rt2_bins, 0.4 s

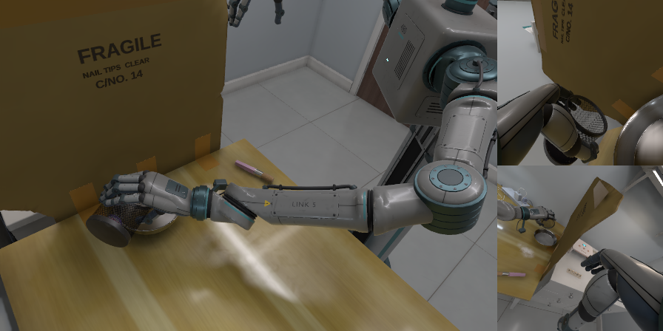R 499 0 335, 0 0 -100, 90 43 0, 93, tips 15 -10 122, 21 103 119, 4 105 123, -13 105 119, -28 101 98. L 727 399 118, 79 11 -60, -61 16 -78, 73, tips 15 -3 122, 21 -92 122, 4 -89 123, -12 -89 119, -28 -86 105. Camera 543 784 641, -7 -70 -71, -99 -1 11

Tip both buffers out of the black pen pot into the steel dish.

0 128 128 128 128 128 128 0 128 128 128 128 128 128 128 128 128 128 128 128 128 128 128 126 117 123 192 120 117 95 128 128 128 128 128 128 128 128 128 128 128 128 128 128 128
